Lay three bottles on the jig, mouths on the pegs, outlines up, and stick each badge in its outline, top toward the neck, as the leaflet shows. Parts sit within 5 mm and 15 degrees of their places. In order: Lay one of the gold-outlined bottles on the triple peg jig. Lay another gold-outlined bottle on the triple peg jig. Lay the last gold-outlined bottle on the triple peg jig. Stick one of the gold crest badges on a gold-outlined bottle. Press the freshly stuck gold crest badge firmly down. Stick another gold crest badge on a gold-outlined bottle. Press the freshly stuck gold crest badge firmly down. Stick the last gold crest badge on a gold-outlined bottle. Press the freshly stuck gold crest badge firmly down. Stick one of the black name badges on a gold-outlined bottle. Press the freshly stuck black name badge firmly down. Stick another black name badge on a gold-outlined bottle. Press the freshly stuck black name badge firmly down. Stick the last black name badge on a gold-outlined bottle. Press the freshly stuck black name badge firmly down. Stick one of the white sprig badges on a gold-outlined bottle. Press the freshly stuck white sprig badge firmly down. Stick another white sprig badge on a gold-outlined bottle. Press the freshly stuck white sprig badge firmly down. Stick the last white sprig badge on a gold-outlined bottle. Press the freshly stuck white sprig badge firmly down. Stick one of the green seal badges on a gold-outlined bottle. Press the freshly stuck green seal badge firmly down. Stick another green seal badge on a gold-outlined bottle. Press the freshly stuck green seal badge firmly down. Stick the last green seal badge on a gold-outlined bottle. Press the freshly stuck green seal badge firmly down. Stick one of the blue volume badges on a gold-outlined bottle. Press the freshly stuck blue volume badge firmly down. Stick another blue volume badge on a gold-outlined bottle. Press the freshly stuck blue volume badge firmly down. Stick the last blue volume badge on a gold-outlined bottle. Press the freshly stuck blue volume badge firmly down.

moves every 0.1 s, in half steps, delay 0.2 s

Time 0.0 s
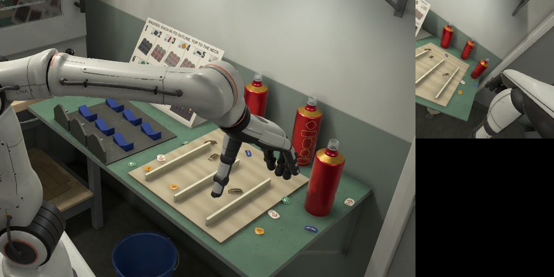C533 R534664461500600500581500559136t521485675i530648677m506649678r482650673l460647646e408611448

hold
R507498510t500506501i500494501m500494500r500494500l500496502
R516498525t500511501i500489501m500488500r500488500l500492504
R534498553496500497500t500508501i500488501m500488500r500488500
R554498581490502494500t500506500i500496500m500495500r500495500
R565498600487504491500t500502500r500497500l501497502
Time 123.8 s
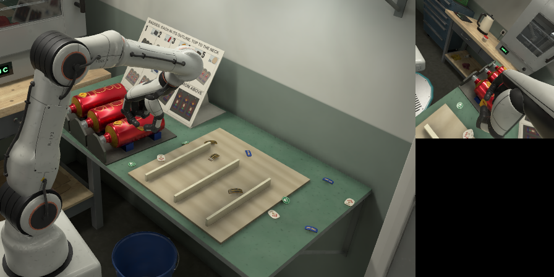C533 R462711581500600500412500547005t525548654i525586656m509562597r486558586l469557578e430615493

R399496585501472502500
R400498587504474503500
R411502578504478503500
R426506564504484503500
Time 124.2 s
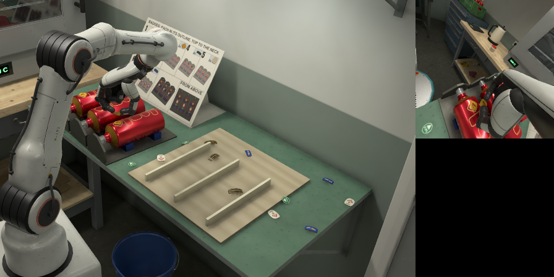C533 R440710600500600498403500524005t525548654i525586656m509562597r486558586l469557578e428620506

R446508545504490503500
R472508520
R489504505
hold
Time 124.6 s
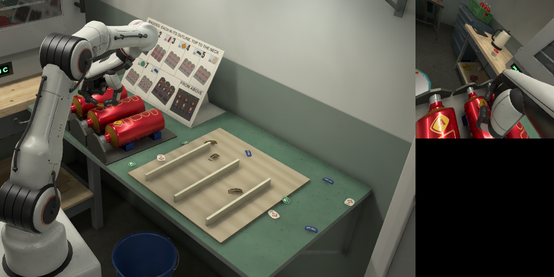C533 R426712613500600499401500513005t525548654i526586656m509562597r486558586l469557578e426626518

R500498500
hold
hold
R500498496
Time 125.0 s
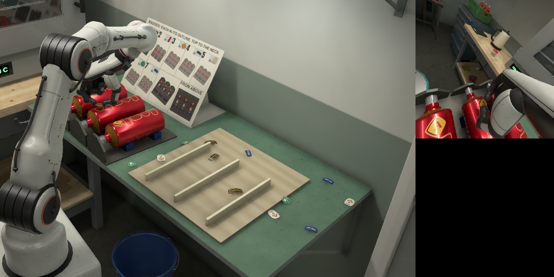C533 R425713613499600500401499514005t525548654i526586656m509562597r486558586l469557578e426626519

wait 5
R500498496
hold
hold
hold
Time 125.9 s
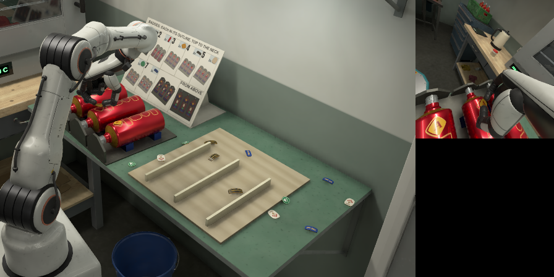C533 R425713613499600500401499514005t525548654i526586656m509562597r486558586l469557578e426626518

R499498498499496498500
R499500498497490499500
R497506499497484499500
R496510502496482497500t499502499i500497499
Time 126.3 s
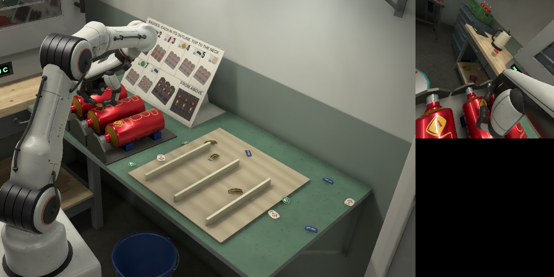C533 R425713613499600499401500511005t525548654i526586656m509562597r486558586l469557578e426626519

R496512500496486497500t500501500i500499500
R497510499497492499500t500499500i500501500
R501504497500496500500t500498500i500502500
Rt500497500i500503500
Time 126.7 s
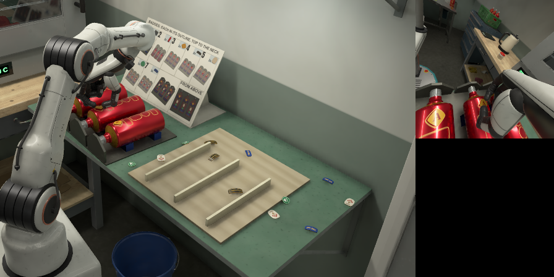C533 R425715613501600497400501500005t524548654i525586656m509562597r486558586l469557578e426630523

Rt500494500i499506500m500500503r500499503l500500502
R499494498t500494500r500500503l501499503
R507480497500500491500m500500506r500500503l501498504
R517470494502500481500m500500505r500500503l501499503
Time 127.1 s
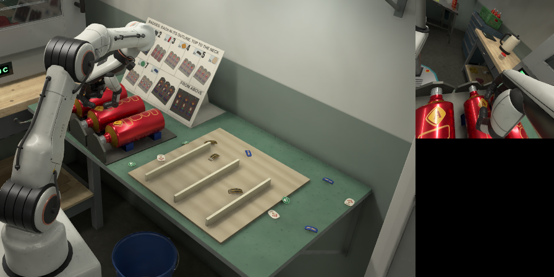C533 R425716613501600497400501499012t524543654i525591656m509562599r486558588l469556579e426630524

R531476494504500476500r500500503l500500503
R541492494503500474500m500500502r500500503
R529504495503500479500r500499502
R507506497502500486500l501500501
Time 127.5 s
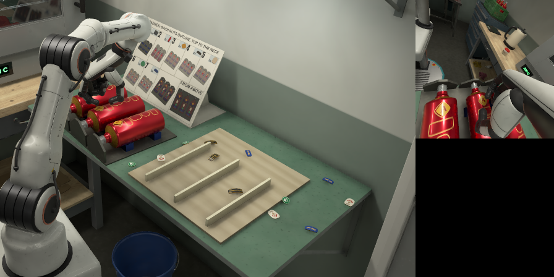C533 R431712613515599499401515499016t524540654i524593656m509562604r486558592l469555583e425628522

R496508497501500493500
R496510497
hold
Ri500501501
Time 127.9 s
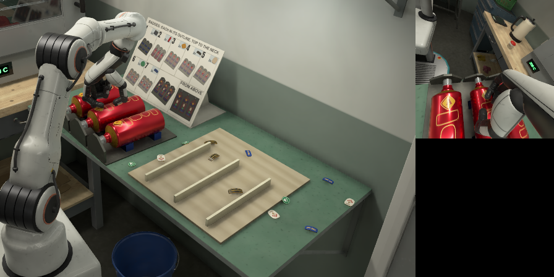C533 R433713613523597500403523499016t524540654i524593656m509562605r486557593l470555585e423626520

R501492497
R499486498i499501502
R495488503
R492498506
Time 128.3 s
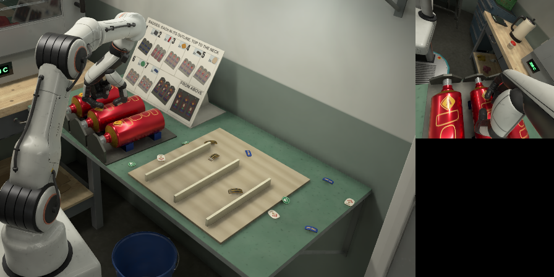C533 R433713613523597500403523499016t524540654i525593656m509562605r486557593l470555585e423626520

R494508505i500499499
R498512501
hold
hold
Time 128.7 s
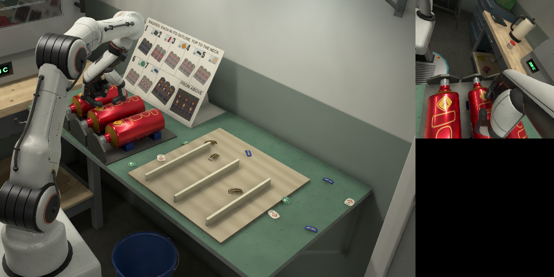C533 R432713615523597500403523499016t524540654i524593656m509562605r486557593l470555585e423627521

Ri500501501
hold
R503500496
R505488496
R510472493t500497500i499504501
R531456486502514499500t499491501i498509501
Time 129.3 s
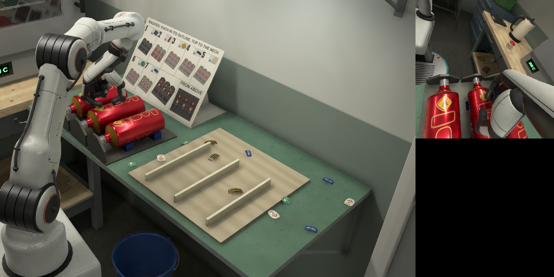C533 R432713614523597500403523500016t524540654i525593656m509562605r486557593l470555585e423627521

R553452477504530500500t499491503i499509502
R580466469506544504500
R596486464506552504500i500502501
R601502461508560503500
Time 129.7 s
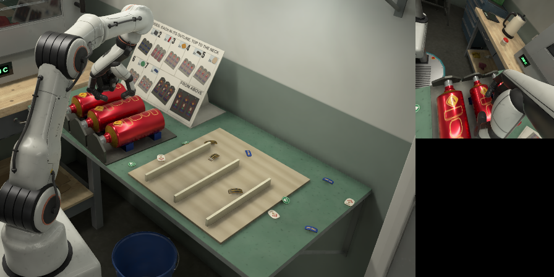C533 R441705611523597499404523515029t523532656i523602658m509562605r486557593l470555585e424624516

R594510465510566502500
R588514465510568502500
R586518466511570504500
R579520470512570503500
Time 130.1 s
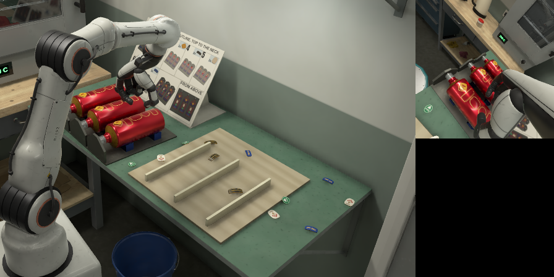C533 R462706604518598494421518559030t523531657i523603659m509562605r486557593l470555585e428619505

R577520470512570501500
R576520469511572499500
R576522469511570499500
R578524468511570499500
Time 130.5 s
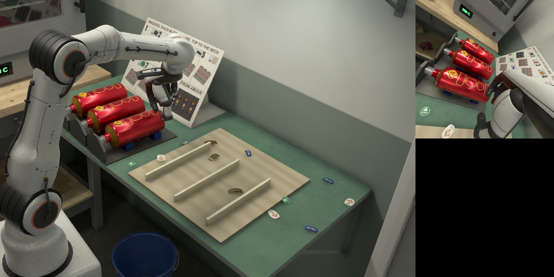C533 R480711597510599493463510592030t523531657i523603659m509562605r486557593l470555585e428616496

R578524468509568500500
R580526469509566500500
R588528465509564500500
R593532463509560500500
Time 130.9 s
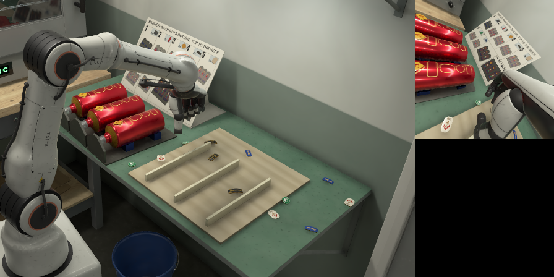C533 R497716591504600495515504599030t523531657i523603659m509562605r486557593l470555585e427614490

R595538462508556498500
R584538467505544497500
R569534474503532496500
R542524485500516496500
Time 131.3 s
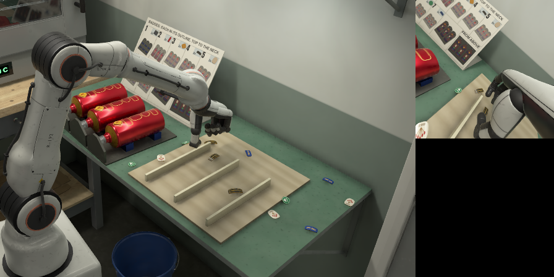C533 R517724583500600501557499583030t523531657i523603659m509562605r486557593l470555585e431615490

R516514492
R503504496
hold
hold
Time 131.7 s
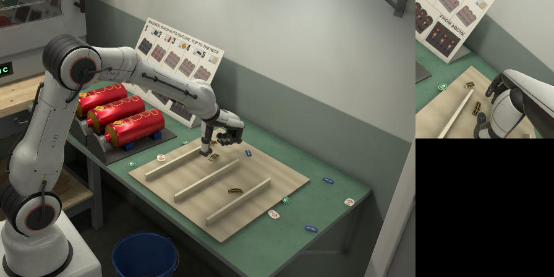C533 R525729580501600501565498576030t523531657i523603659m509562605r486557593l470555585e436617492

R497498499500500500500
hold
R499498498
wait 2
R497508499
R497518499
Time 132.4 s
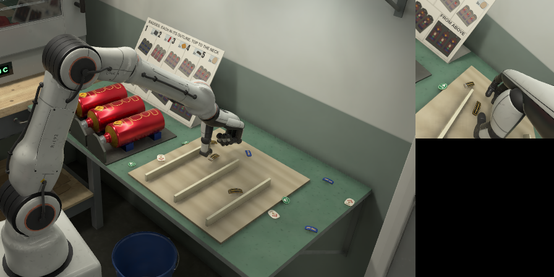C533 R525729580502600501565498576030t523531657i523603659m509562605r486557593l470555585e436617492

R496534497
R498542496
R499536498
R499522498503502501500
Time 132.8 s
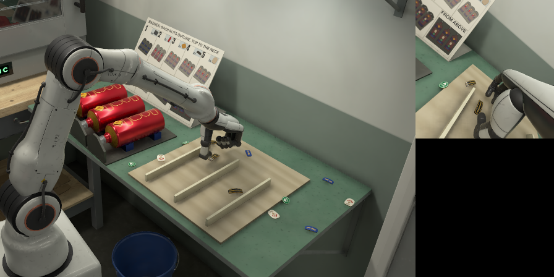C533 R525733580501600501565498576030t523531657i523603659m509562605r486557593l470555585e437618494

R496512497
R496512497500500500500t501505498i501495498
hold
Rt501505499i500495499
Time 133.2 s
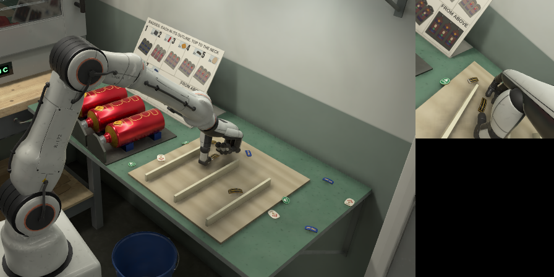C533 R525738580501600502565497576030t523531656i523602658m509562605r486557593l470555585e439619495

Rt501505500i500495500
Rt501505501
hold
Rt500503499i500497499m500500499r500500499l500501499
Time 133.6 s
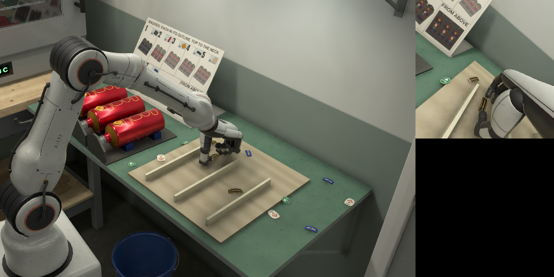C533 R525738581502600502565497576022t523536654i524597656m509562605r486557593l470555585e439619495

Rt501508497i502492497m500500495r500500496l501500496
Rt501512496i502488495
R496498497i502488496m500500495r500500496l501501496
R497480499t501513497m500500496r500500496l501501496
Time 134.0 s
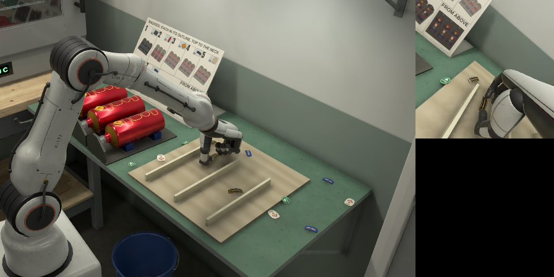C533 R525738580501600502565498576020t524537654i524595655m509562602r486557591l470556582e439619495

R494456501500504500500m500500496r500500496
R490434502500512500500t501511496i502490496m500500496r500501496l500501497
R480424505500520500500t501508497i502492497m500500496r500501496l500501497
R471424509498524501500t501509497i502491497m500500496r499501496l500501497
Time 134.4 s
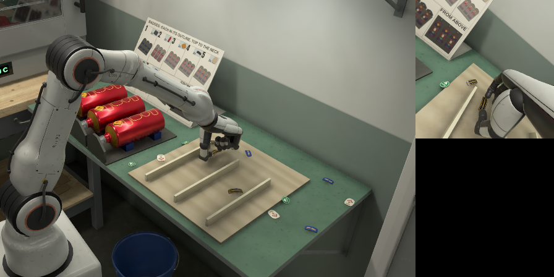C533 R524732581501600502567498574019t524538655i524595656m509562597r486557586l471556578e437618494

R460426514497526499500m500500496r499501496l500501497
R452436516497528499500t501510497i501490497m500501496
R442444518497532499500r500502498l500501498
R433454523497536499500t501509497m500502498r500502499
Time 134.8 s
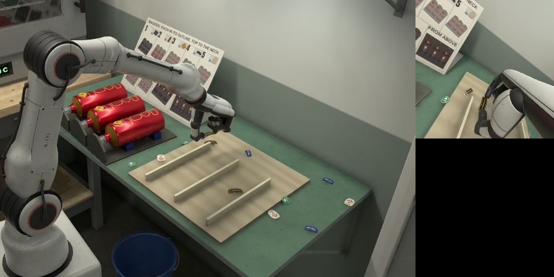C533 R517717584502600502580498560019t524538655i525595656m509562591r486558581l469558574e427614489

R425464529497540499500t501508497i501492497l500501499
R413470532499548498500r499502499
R408476535499554498500i501493497
R406488535497554499500t500507498
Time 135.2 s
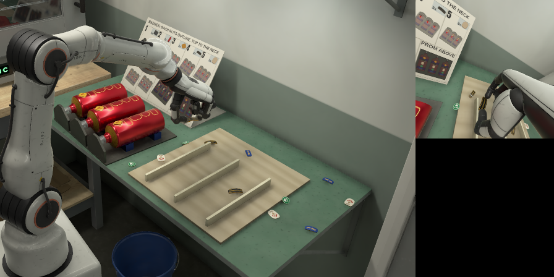C533 R502707589503600501594497534020t524538655i524595657m509564589r486560580l469559572e420612487

R406496535496556502500
R403502534496556502500
R402506535496556502500
R403508537496554502500
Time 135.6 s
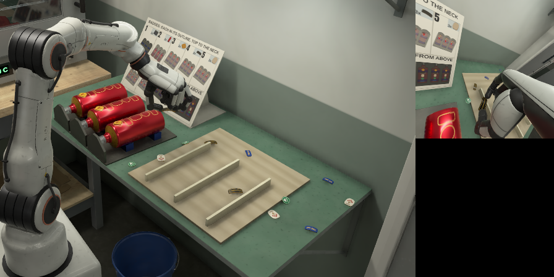C533 R481705597505600500600495492020t524538655i524595657m509564589r485561579l469560572e417614496

R398510537496554502500
R398512537496548502500
R394514539499546503500
R386518540499542503500
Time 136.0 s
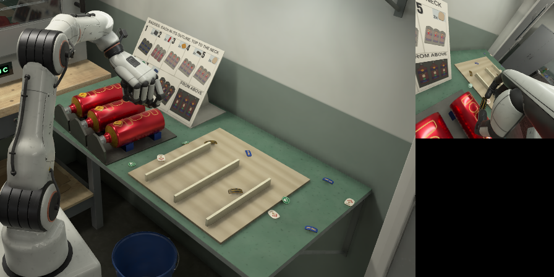C533 R460706605506600498588494453020t524538655i524595657m509564589r485561579l469560572e414622514

R394522537497536504500
R411524531499526503500
R435524522499516503500
R463518511500508504500
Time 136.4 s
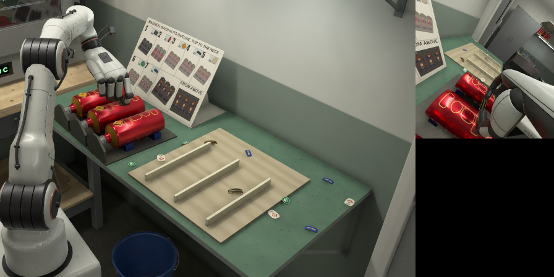C533 R437710614505600496570494429020t524538655i524595657m509564589r485561579l469560572e409634532

R486512504
Rt501506498i501494498
Rt501504498i501496498
R498498496t500503499i500497499m500499502r500500501l501499501
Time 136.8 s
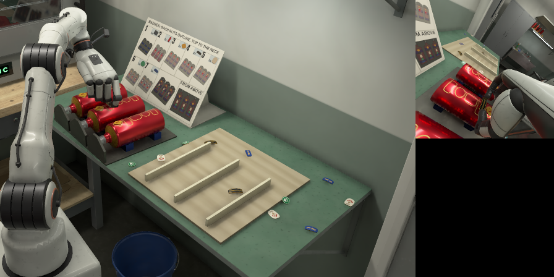C533 R430714617504600495566494425020t524538655i524595657m509564589r485561579l469560572e406641538

Rm500499504r500499503l501499502
Rl501499503
Rl501499502
hold
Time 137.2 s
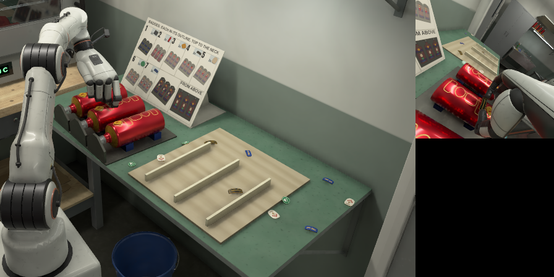C533 R430714617503600496567495426020t524538655i524595657m509563592r486560581l469559574e406640537

hold
R499504498
R500510500t500502499i500498499m500500501
R500512500t500501500i500499500
R499510498501500497500t500499500i500501500m500500499
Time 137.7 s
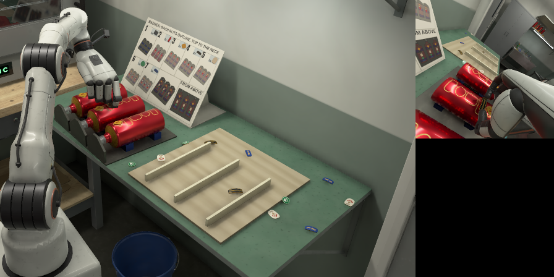C533 R430715617503600496567495426020t524538655i524595657m509563593r486560583l469558575e406640537

Rt500498500i500502500m500500499
Rt500497500i500503500
Rt499494501i499506500m500499505r500499503l500499502
R499494498501500502500t499496500m500499508r500500505l500500504
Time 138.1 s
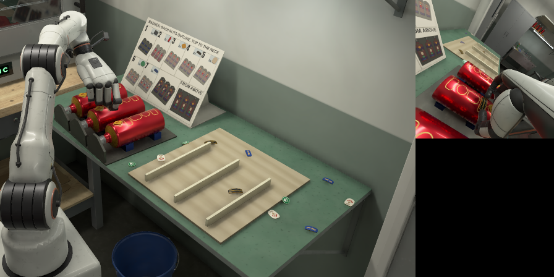C533 R430717617504600496567494426022t524537655i524596657m509563592r486560583l469558575e406641538

R494476505509500509500t500497500m500499510r500500505l500499505
R484460514518500516500m500500507r500500505l500500504
R473468528525500521500m500500505
R466492536526500523500r500500503l501500502
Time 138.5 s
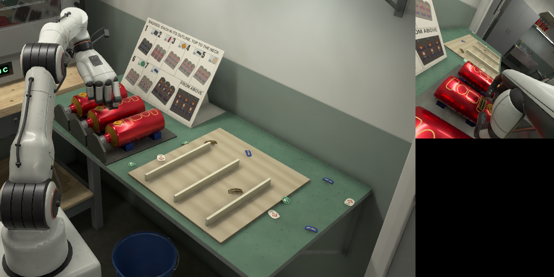C533 R428713619500600500567500425028t523532655i523602657m509562602r486559588l469557580e406640537

R478504524520500519500r500500502l501500502
R493506503515500513500r500499502
R500508496511500508500l501499502
R500508496r500499501
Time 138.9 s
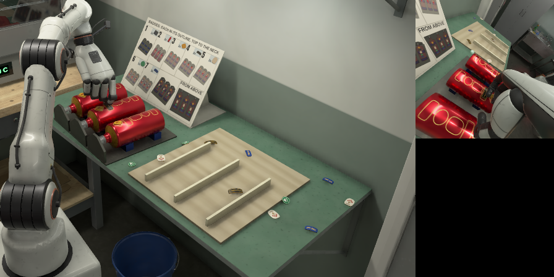C533 R422712625486598516565521427029t523531655i523602657m509562605r486559591l469557582e407636533

R501506497r500499502
R499504498
R501496497
R503488496
R506490493
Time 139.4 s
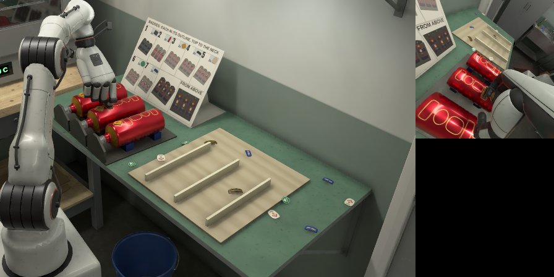C533 R422713625484597519564525427029t523531655i523601656m509562605r486557594l470556584e408633530

R507498488
R506508490
R502510495
R499506498
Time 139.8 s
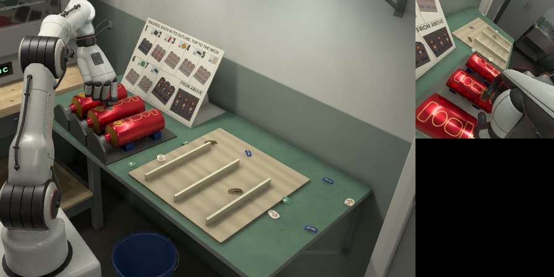C533 R423712624483597519564525428029t523531655i523602657m509562605r486557594l470556584e409632529

hold
hold
R503496496
R511488495500498500500t499499502i499502503
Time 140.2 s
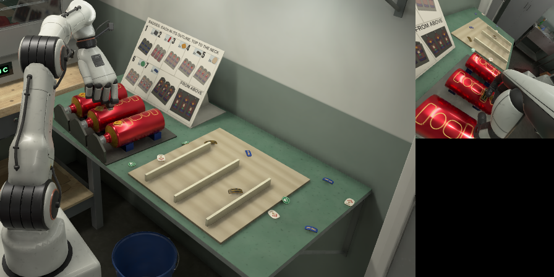C533 R424713624484597519564525428029t523531655i523601656m509562605r486557594l470556584e409632529

R543478488499494498500
R577472481499486498500
R605480475496476497500
R622492469495468494500
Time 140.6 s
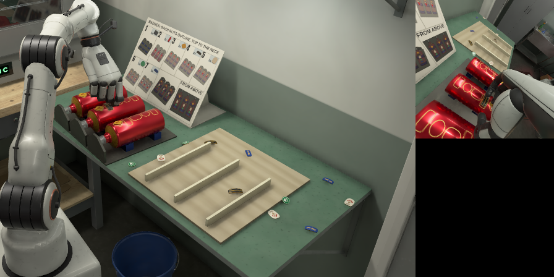C533 R430710622484597518567524430031t523530657i523603659m509562605r486557594l470556584e410631528

R627500469493462490500
R623504471492458488500
R621506472491454486500
R619508471493450486500
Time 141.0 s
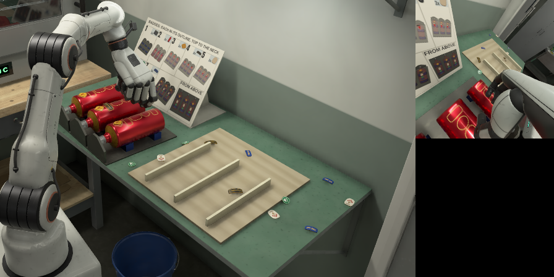C533 R457709616484598509584518449031t522530657i523603659m509562605r486557594l470556584e417627522

R615512472493450486500
R615514472493450486500
R617520471494452487500
R616524470496458486500
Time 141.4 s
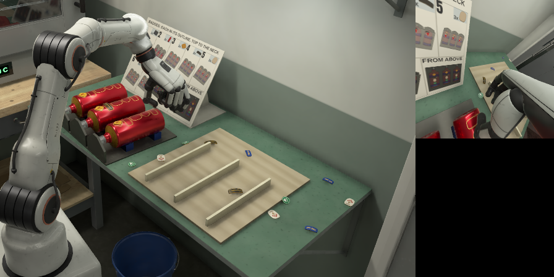C533 R484712610491600497598508483031t522530657i523603659m509562605r486557594l470556584e423624516

R613532471497464488500
R606540472498468490500
R586548477498474492500
R555548485501484493500
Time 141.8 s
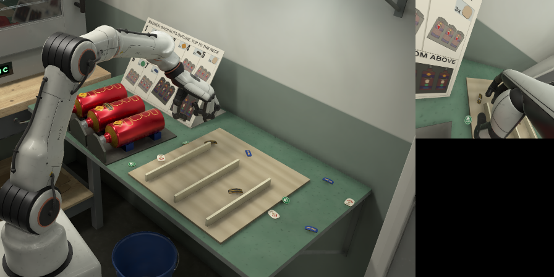C533 R509718603499600490599502515031t522530657i523603659m509562605r486557594l470556584e430623512

R527538492502492495500
R511526495
R502510499503500496500
hold
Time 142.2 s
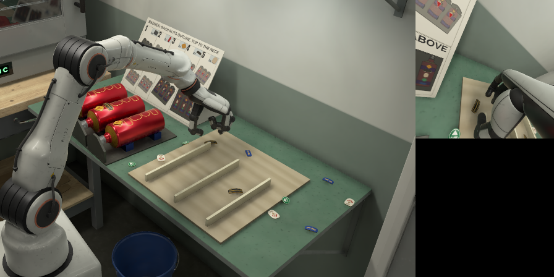C533 R521728600503599489597500526031t522530657i523603659m509562605r486557594l470556584e436625512

hold
hold
hold
R499508498504500500500
R501518497510502502500
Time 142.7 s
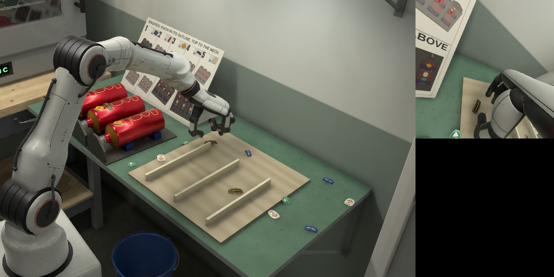C533 R521729601504599490597499526031t522530657i523603659m509562605r486557594l470556584e436625512

R503532496512502503500
R503540496514502502500
R501534497510502502500
R500522496
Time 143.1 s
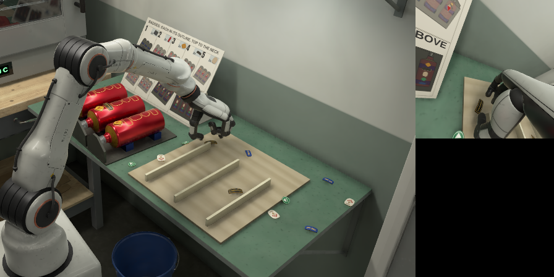C533 R521733601503600496597498525031t522530657i523603659m509562605r486557594l470556584e436625512

R498512496
R498510496t501503498i500497498
Rt502506498i501495498
hold
